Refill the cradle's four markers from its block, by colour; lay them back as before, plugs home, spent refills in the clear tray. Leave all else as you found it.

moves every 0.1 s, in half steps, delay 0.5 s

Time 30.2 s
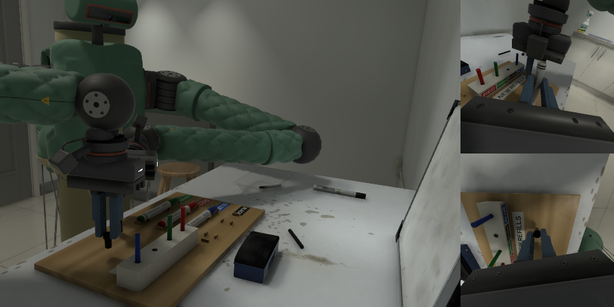C513 R452566384500600500401500517015e326506392 L450555400503524403400500497016e556548517

R489476557534478499500
R490510552531482499500
R494530532517490501500
R497528518506496500500
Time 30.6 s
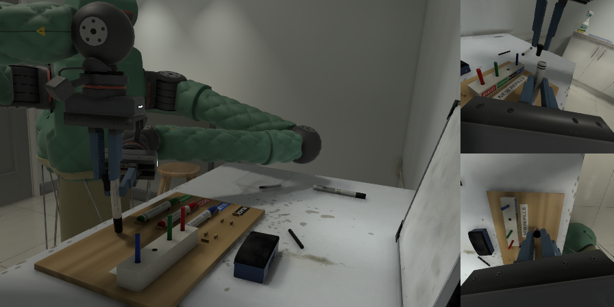C513 R452540386500600502401500515015e326494393 L450554400503524403400500497016e556548517

hold
hold
hold
R499498501
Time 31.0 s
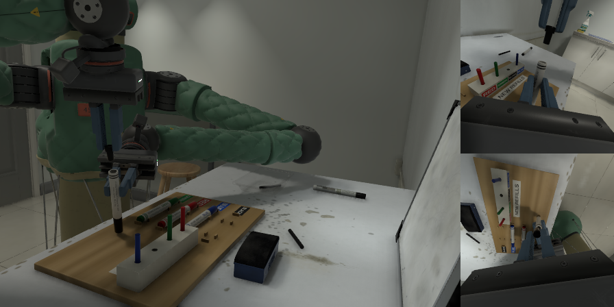C513 R450534395499598522400499502015e326497393 L450555400503524403400500497016e556548517

hold
hold
hold
R500504506500500500490
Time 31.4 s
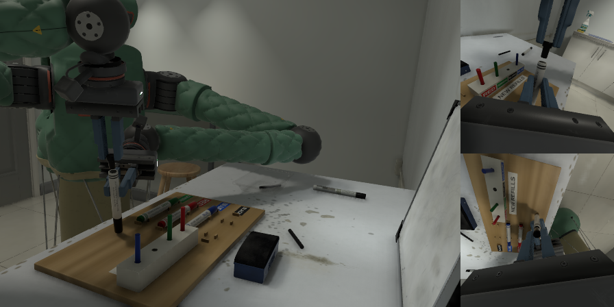C513 R450538397498597524400498500015e326499392 L450555400503524403400500497016e556548517

R499510508501500501500
R499516508
R500516506
R500518506 L499500501
R500516506e504508499 L499504501
R500516506e501510499
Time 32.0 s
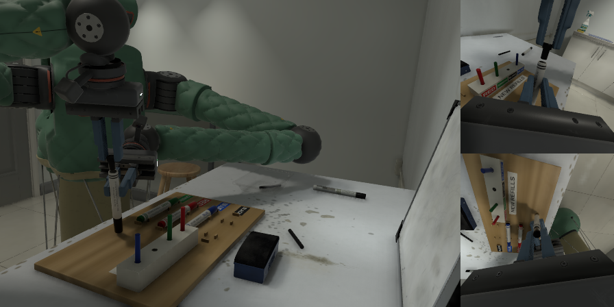C513 R450538397498597524400498500015e326499392 L450555400503524403400500497016e556548517

R500510506
R500512506
R498516507
R498518507
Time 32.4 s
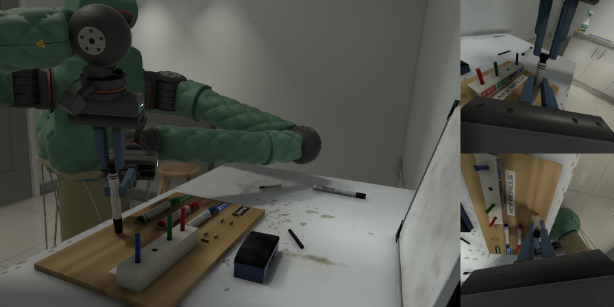C513 R450543399498597525400498500014e326502392 L450555400503524403400500497016e556548517

R498520507
hold
R500518506
R500506503
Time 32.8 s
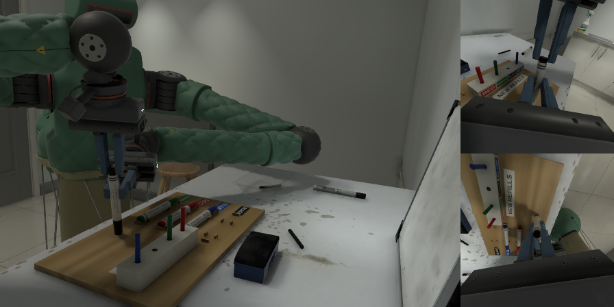C513 R450545399498597525400498500014e325502392 L450556400503524403400500497016e556549517

R500494500
R500492500
hold
hold
hold
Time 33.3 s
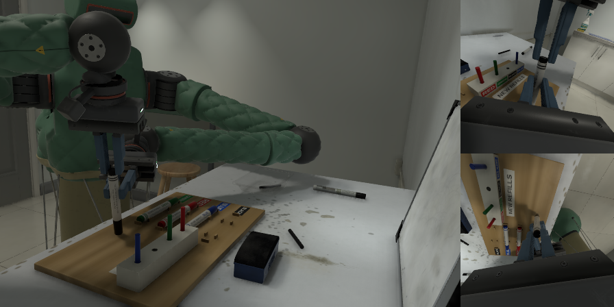C513 R450545399498597525400498500014e325502392 L450556400503524403400500497016e556548517

hold
L500498503500500500510
R500500503 L500498503500500500505
hold
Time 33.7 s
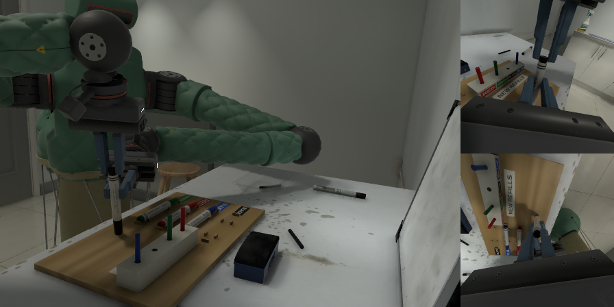C513 R450544399498597525400498500014e326502392 L450556400503524403400500497016e556548517

hold
hold
hold
hold
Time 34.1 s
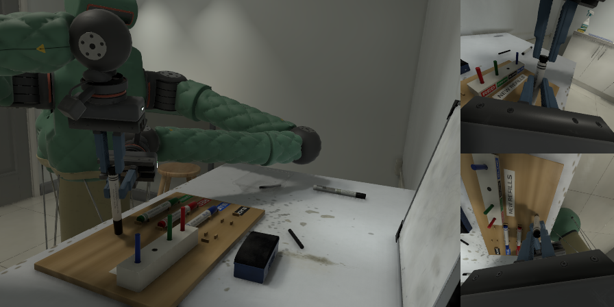C513 R450544399498597525400498500014e326502392 L450555400503524403400500497016e556548517

L499496501499500499480
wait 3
R500500503
R498504504
R498508504
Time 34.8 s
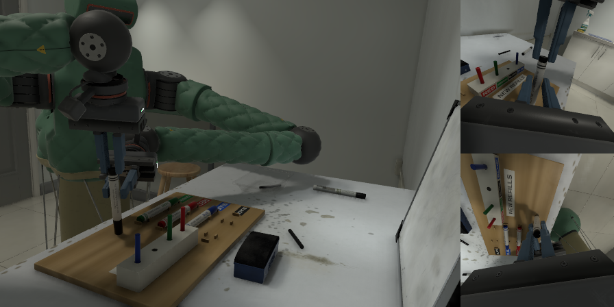C513 R450544399498597525400498500014e326502392 L450555400503524403400500497016e556548517

R498512507
R498516507
R500518506
R500520506
hold
L500496500
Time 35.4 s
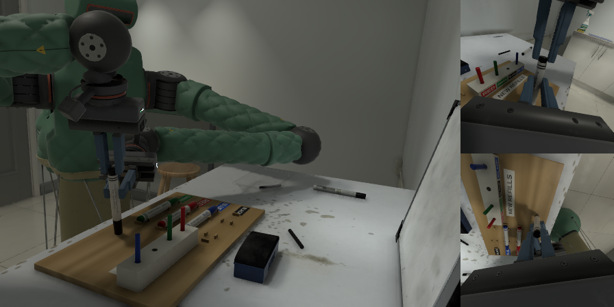C513 R450545399498597525400498500014e325502392 L450556400503524403400500497016e556549517

hold
R500512506500500500500
R500500503
R500494500
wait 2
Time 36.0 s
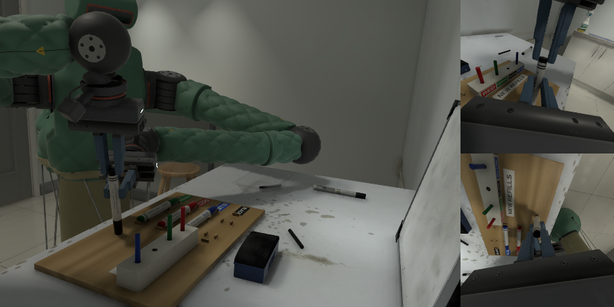C513 R450545399498597525400498500014e325503392 L450556400503524403400500497016e556548517

hold
hold
R500496503500500500512
hold
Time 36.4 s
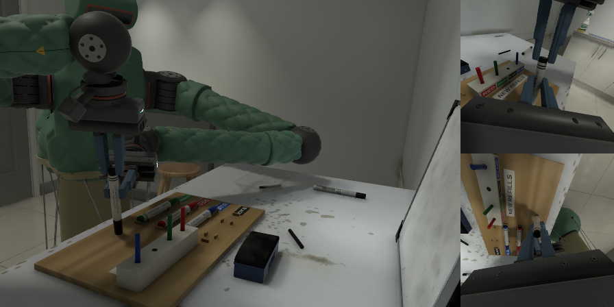C513 R450545399498597525400498500014e326503392 L450555400503524403400500497016e556548517

hold
hold
R499494501
R499476496
R499452490e510480502 L501496501503500500500
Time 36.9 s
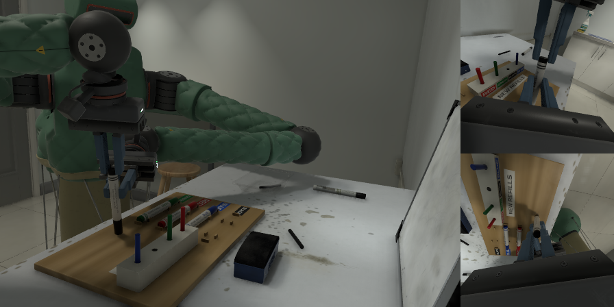C513 R450545399498597525400498500014e325502392 L450555400503524403400500497016e556548517

R498430480494500500500e511466503 L514484504512498495500
R495416470489500499500e510462505 L529476509523494487500
R486414457477500499500e501454507 L556478515544486477500e512420489
R479418446466500498500e492450509 L578488519564482467500e508402482
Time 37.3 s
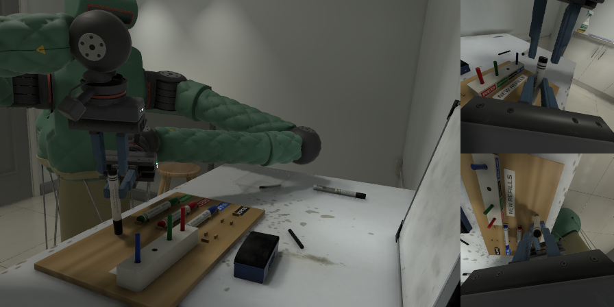C513 R450544399498597525400498500026e325502392 L450555400503524403400500497016e556549517

R482436452469500498500e492460509 L593498527579486465500e506392489
R488462471480500499500 L601508533585494470500e506400498
R494482484489500499500 L608520535592508483500e512430513
Re506500498 L608530538596524503500e515466529
